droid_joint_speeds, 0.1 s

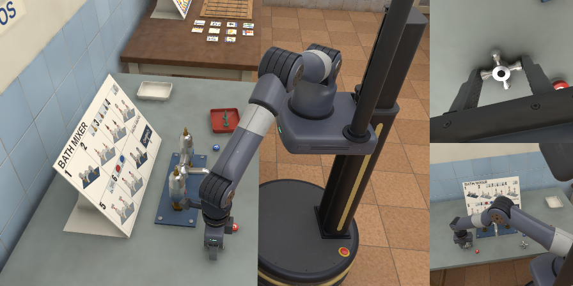R joints -56 72 47 0 61 62, 406 516 834, 0 1 -100, -11 -99 -1, 57. Torso joints 549. Base. Camera 430 1111 1732, -2 -75 -66, -100 1 2

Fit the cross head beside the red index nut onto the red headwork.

[0.00, -0.11, 0.04, 0.00, 0.07, 0.00, 0.57, 0.002, 0.000, 0.000, 0.00]
